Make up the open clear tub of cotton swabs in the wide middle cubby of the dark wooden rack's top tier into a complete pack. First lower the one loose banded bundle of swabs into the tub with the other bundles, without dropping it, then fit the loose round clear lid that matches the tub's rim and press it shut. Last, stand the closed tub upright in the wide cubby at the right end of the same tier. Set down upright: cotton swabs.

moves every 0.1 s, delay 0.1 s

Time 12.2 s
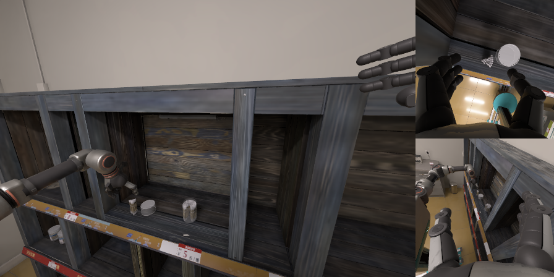C513 R555491296426530560553471579126t500425645i523574647m500574647r477574647e635552260 L396605405502592540600500495086t500553645i523449647m500449647r477449647e361565307 E523513

L502503504488477498500t500487500i500511500m500511500r500511500
L502504505485472497500i500511500m500511500r500511500
L502504505484470496500i500512500m500512500r500512500
L501504505484469495500t500496500i500512500m500512500r500512500e525498530
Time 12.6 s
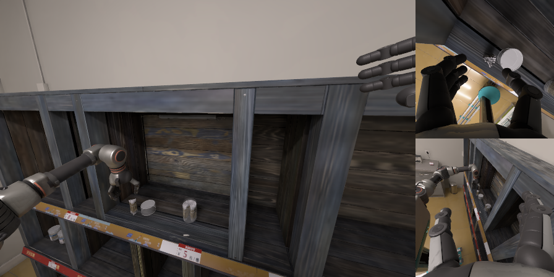C513 R555491296426530560553471579126t500425645i523574647m500574647r477574647e635551260 L396606406495598519594498535062t500541645i523462647m500462647r477462647e369566319 E523513

L500505504486467494500t500494500i500505500m500505500r500505500e524498526
L500505504489466494500t500490500i500505500m500505500r500505500e520499520
L500506503493466495500t500492499i500505499m500505499r500505499e513501513
L500505503497465498500t500498500i500503500m500503500r500503500e507500507
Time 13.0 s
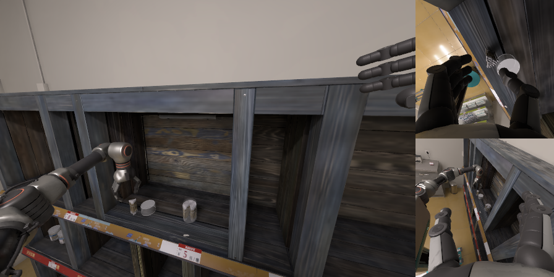C513 R555491296426530560553471579126t500425645i523574647m500574647r477574647e635552260 L397609407500600501564500577046t500534645i523470647m500470647r477470647e378566327 E523513

L500505503499465500500t500498500i500501500m500501500r500501500
L501505503500465500500t500487497i500506499m500506499r500506499
L501506503501469500500t500497500i500500499m500500499r500500499
L500506503501476500500i500499500m500499500r500499500
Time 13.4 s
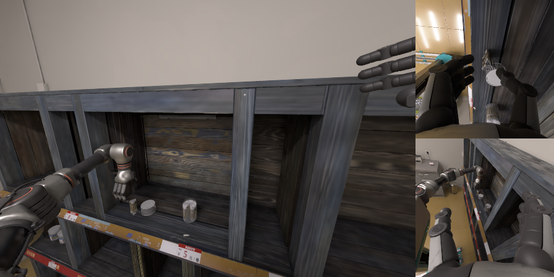C513 R555491296426530560553471579126t500425645i523574647m500574647r477574647e635552260 L397611409500600500518500598035t500527644i523474646m500474646r477474646e379566329 E523513

L500510501500485500500t500504501
L500515500500492500500
L500516500
L500515500
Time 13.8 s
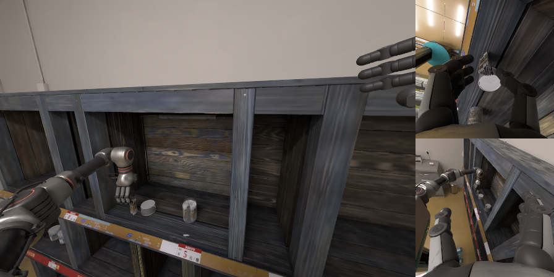C513 R555491296426530560553471579126t500425645i523574647m500574647r477574647e635552260 L397617409500600500502500600041t500530645i523471647m500471647r477471647e379568328 E523513

L500509500
hold
hold
hold
hold
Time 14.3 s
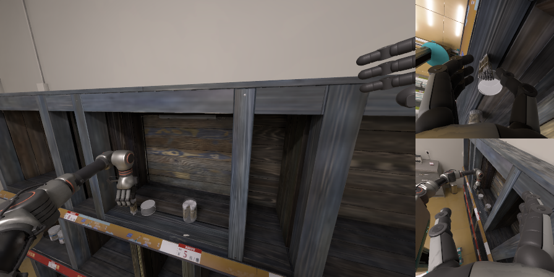C513 R555491296426530560553471579126t500425645i523574647m500574647r477574647e635552260 L397619409500600500503500600041t500530645i523471647m500471647r477471647e379569328 E523513

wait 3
Lt500497500i500503500m500503500r500503500
Lt500495500i500505500m500505500r500505500
Lt500495500
Lt500495500i500505500m500505500r500505500
Lt500495500i500505500m500505500r500505500
Lt500495500i500505500m500505500r500505500
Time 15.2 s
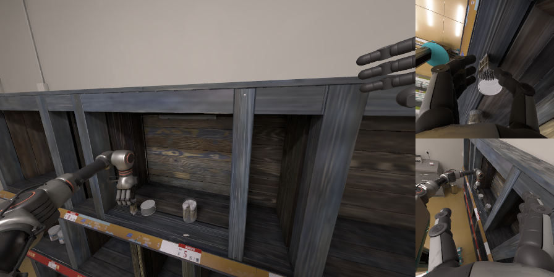C513 R555491296426530560553471579126t500425645i523574647m500574647r477574647e635552260 L397619409500600500503500600030t500525645i523477646m500477646r477477646e379569328 E523513

Lt500495500i500505500m500505500r500505500
Lt500495500i500505500m500505500r500505500
Lt500495500i500505500m500505500r500505500
Lt500495500i500505500m500505500r500505500
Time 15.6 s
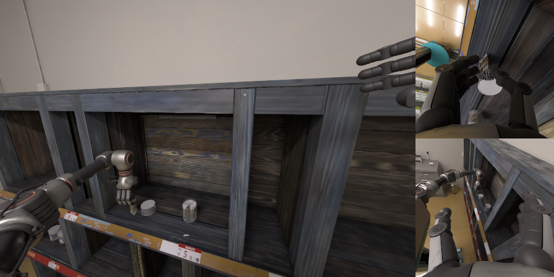C513 R555491296426530560553471579126t500425645i523574647m500574647r477574647e635552260 L397619409500600500503500600019t500520645i523483647m500483647r477483647e379569328 E523513

Lt500495500i500505500m500505500r500505500
Lt500495500i500505500m500505500r500505500
Lt500501500i500505500m500501500r500505500
Lt500501500i500505500r500506500
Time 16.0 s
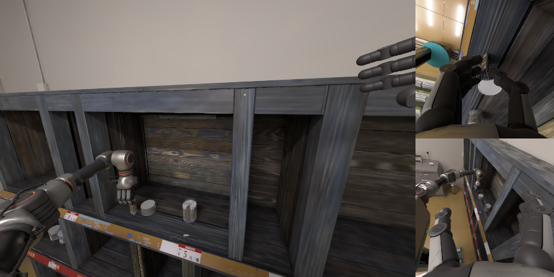C513 R555491296426530560553471579126t500425645i523574647m500574647r477574647e635552260 L397619409500600500503500600012t500516646i523488647m500487647r477487647e379569328 E523513

Li500505500m500499499r500507499
Lt500499499i500505500r500507499
Lt500496499i500500499m500502500r500503499
hold
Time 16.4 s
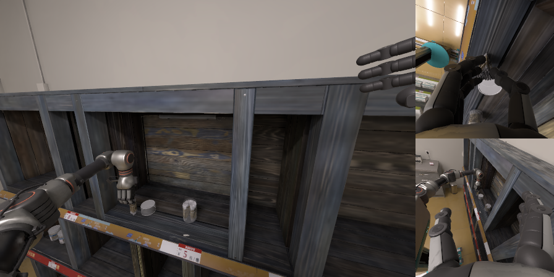C513 R555491296426530560553471579126t500425645i523574647m500574647r477574647e635552260 L397619409500600500503500600015t500519646i523494647m500486646r477490648e379569328 E523513

Lm500502500
hold
L500499500500501500500
L500492500
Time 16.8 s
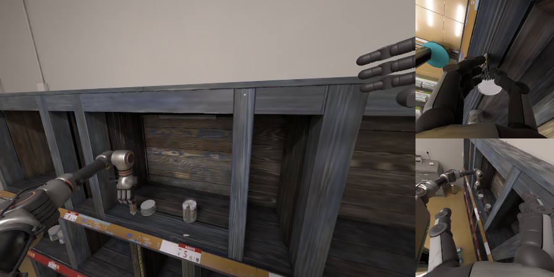C513 R555491296426530560553471579126t500425645i523574647m500574647r477574647e635552260 L397619409500600500503500600013t500518646i523492646m500487647r477489648e379569328 E523513

L501484500500503500500
L504476499500511500500
L509470499500519500500
L519467498500525500500
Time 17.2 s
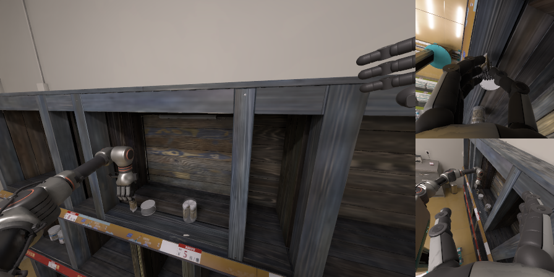C513 R555491296426530560553471579126t500425645i523574647m500574647r477574647e635552260 L398611409500600500515499599013t500518646i523492646m500487647r477489648e380566329 E523513

L529468496500528501500
L538476495500526501500
L544485494499523500500
L547490493499522500500
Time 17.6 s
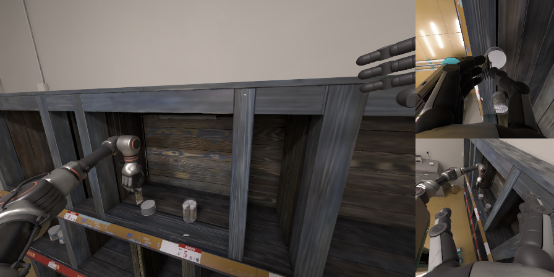C513 R555491296426530560553471579126t500425645i523574647m500574647r477574647e635552260 L412599407500600501552500585013t500518646i523492646m500487647r477489648e384563333 E523513

L548491493500522500500
L549492493500522499500
L549494493499522499500
L548496494500522500500
